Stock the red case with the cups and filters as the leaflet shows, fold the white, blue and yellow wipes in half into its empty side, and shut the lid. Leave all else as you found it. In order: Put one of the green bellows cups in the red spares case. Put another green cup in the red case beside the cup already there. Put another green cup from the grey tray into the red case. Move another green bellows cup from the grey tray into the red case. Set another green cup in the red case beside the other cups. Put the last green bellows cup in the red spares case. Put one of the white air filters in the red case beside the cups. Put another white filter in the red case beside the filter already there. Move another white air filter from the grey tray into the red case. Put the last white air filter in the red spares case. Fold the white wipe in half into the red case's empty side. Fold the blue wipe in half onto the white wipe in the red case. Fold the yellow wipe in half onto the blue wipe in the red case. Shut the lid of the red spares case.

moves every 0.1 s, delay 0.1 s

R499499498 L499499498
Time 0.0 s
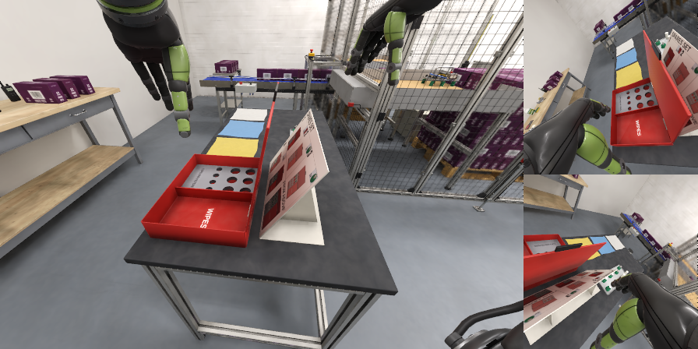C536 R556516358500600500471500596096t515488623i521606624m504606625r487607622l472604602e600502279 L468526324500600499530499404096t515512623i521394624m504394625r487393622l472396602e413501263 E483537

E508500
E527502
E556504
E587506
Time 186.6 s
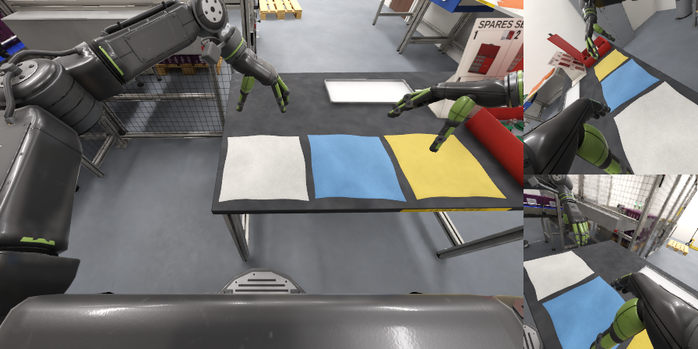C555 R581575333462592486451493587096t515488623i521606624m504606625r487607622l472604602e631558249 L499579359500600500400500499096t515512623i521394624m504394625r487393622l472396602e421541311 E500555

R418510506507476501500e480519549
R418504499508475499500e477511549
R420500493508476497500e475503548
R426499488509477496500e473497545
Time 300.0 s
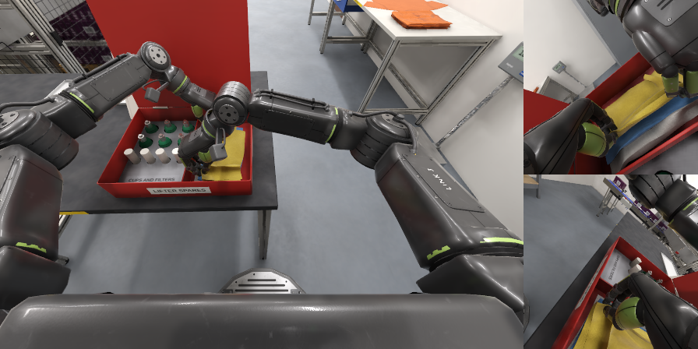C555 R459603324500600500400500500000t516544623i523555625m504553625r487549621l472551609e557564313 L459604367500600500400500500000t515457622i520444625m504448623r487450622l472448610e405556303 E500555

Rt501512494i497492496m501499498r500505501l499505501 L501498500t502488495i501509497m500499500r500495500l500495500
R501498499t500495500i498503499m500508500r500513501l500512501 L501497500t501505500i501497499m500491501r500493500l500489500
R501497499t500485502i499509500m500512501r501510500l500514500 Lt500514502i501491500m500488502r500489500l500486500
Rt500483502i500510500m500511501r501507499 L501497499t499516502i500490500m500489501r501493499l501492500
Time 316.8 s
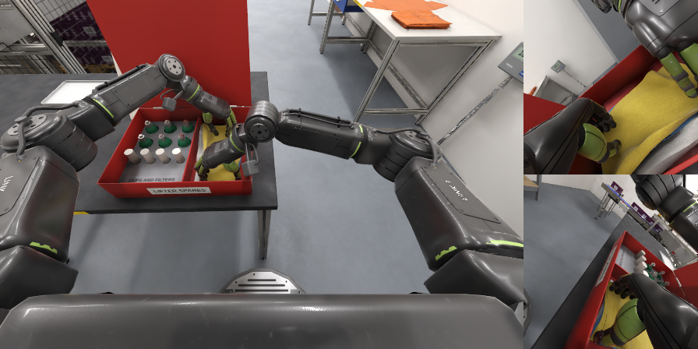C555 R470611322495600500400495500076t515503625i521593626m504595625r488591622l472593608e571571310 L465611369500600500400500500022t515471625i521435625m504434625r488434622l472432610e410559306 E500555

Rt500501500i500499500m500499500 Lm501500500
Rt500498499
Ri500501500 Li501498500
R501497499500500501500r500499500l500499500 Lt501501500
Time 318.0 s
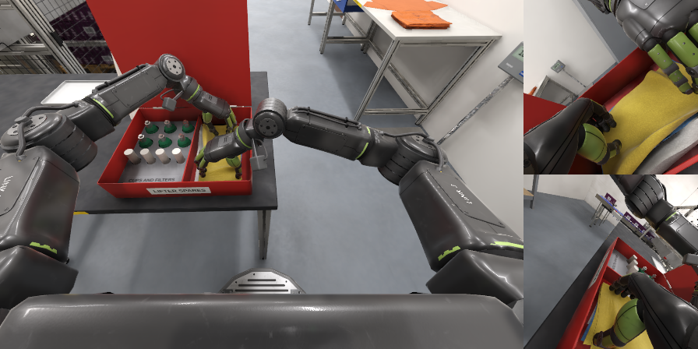C555 R470607325485599500401485500081t514499624i521595626m504595625r488596622l472594607e574573309 L465611369500600500400500500022t515472624i521434625m504435625r488434622l472432610e409559306 E500555

R501500506500500503500l500502499 Lt500495500i500502500m500501500
R501502504 Lt500490498i499505499m501502499
R501503502l500500501 Lt501490498
R500503500 Lt500494499m500502500r500502500l501501500
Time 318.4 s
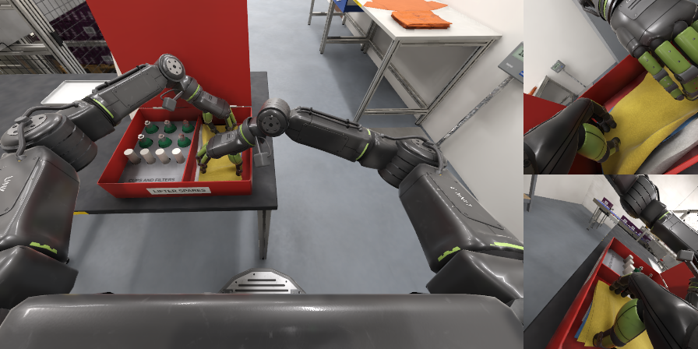C555 R470608327481598500402481501082t515499624i521595626m504595625r488596622l472596606e575575308 L465611369500600500400500500014t516465623i521437625m504436624r488439622l472437610e409559306 E500555

R500503499l500500501 L500499499t499508502i500496501m500498501r500495500l501495500
Lr500495500
Li501495501m500497501
Li501496501
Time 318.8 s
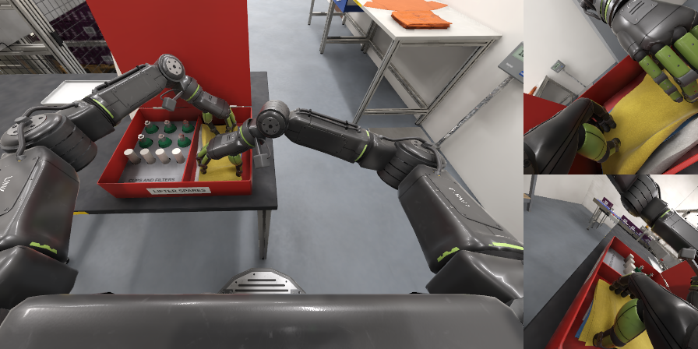C555 R470609328481598500402481500082t515499624i521595626m504595625r488596622l472596606e575576308 L465611369500600500400500500019t515470624i521436625m504435625r488435621l473433610e409559306 E500555

Rt501500500l500499501
hold
Rl500499500
R501500497t501499500l500501500
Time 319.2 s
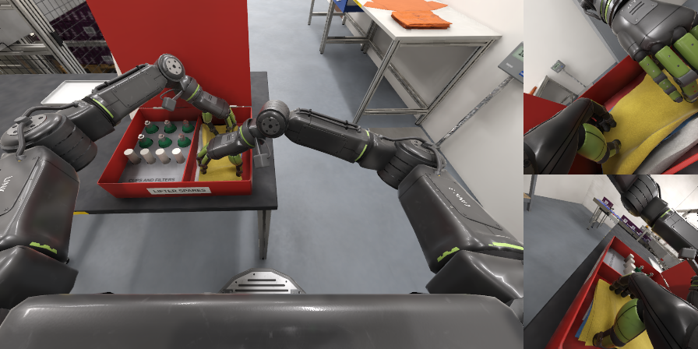C555 R470609328481598500402481500082t515499624i521595626m504595625r488596622l472595607e575576308 L465611369500600500400500500022t515471624i521434625m504434625r488434622l473432610e409559306 E500555

R500499496
R500499496 Lm499500501
R500499495 Li500499501
R501500496
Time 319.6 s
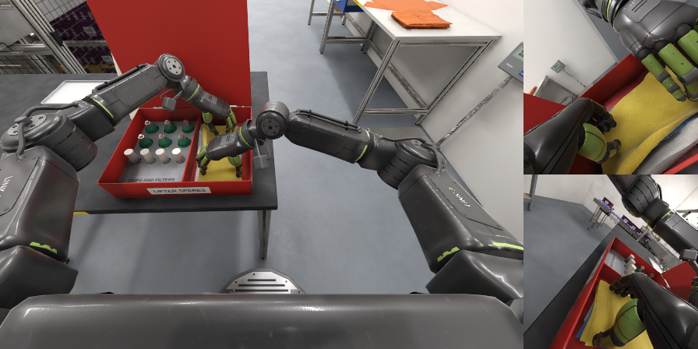C555 R470609327481598500402481500082t515498624i521595626m504595625r488596622l472596607e575576308 L465611369500600500400500500022t515471624i521434625m504434625r488434622l473432610e409559306 E500555

R501500496
R501499496 Li500499500
R501499496
R500500496t501501500 Li500499500m501499500
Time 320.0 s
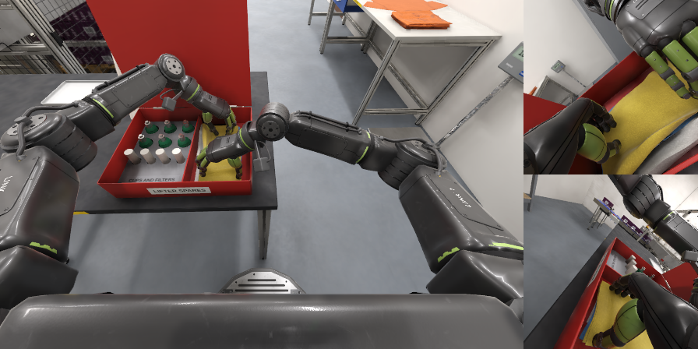C555 R470609325481598500402481500083t515498624i521595626m504595625r488596622l472596606e575576307 L465611369500600500400500500022t515471624i521434626m503435626r488434622l473432610e409559306 E500555

R500500496
R500499496
R501499496 Li499500500
R501499496
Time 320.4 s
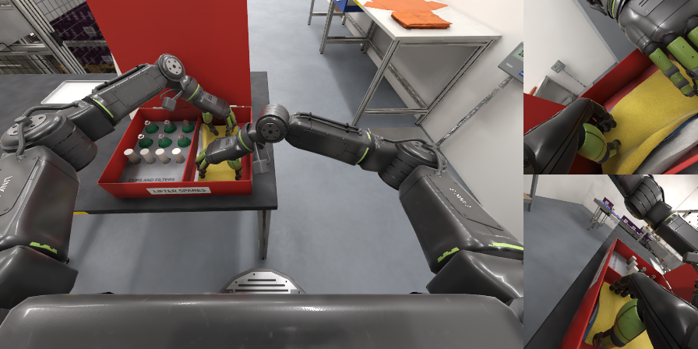C555 R470609324481598500402481500082t515499624i521595626m504595625r488596622l472596606e575576307 L465611369500600500400500500022t515471624i521434626m504434626r488434622l473432610e409559306 E500555

Li500500499
hold
hold
hold
R500493499 L501496499
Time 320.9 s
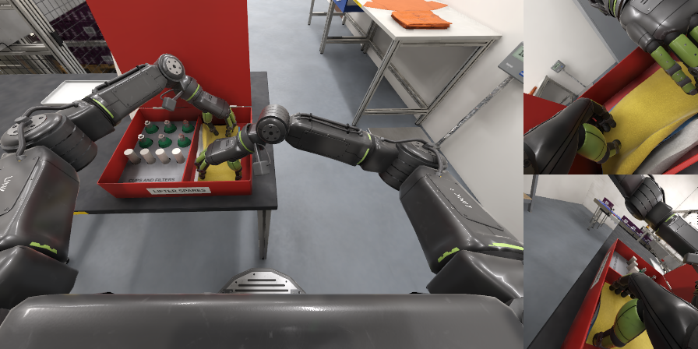C555 R470609323481598500402481500082t515499624i521595626m504595625r488596622l472596606e575576307 L465611369500600500400500500022t515471624i521434625m504434625r488434622l473432610e409559306 E500555

R500486499 L501493499m499500499
R501477498 L500488498
R502470498501500499500t499500500 L500485498m500501500
R504464498501500498500e498474508 L501483498
